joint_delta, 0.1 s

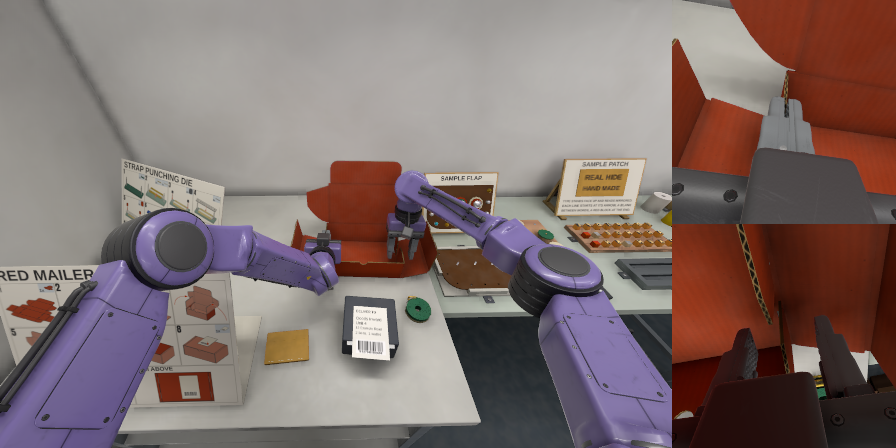R joints 88 23 83 49 -46 -110 66, 624 -208 53, -16 1 -99, -9 -100 0, 51. L joints 110 -6 31 84 -138 -60 156, 684 9 73, 94 -7 -33, -8 -100 -1, 2. Torso joints 719. Base. Head -2 42. Camera 131 -2 621, 74 -3 -67, -4 -100 0

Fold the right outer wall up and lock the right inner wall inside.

R499493500486501498494540 L488496496488489499504498 B500500500
